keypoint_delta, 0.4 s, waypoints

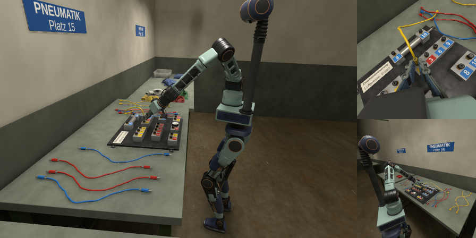R -193 483 1180, -59 69 41, 57 0 82, 13. Base. Camera 1445, 2 38 93, 100 -4 0

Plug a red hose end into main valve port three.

R502497500490499487507499512
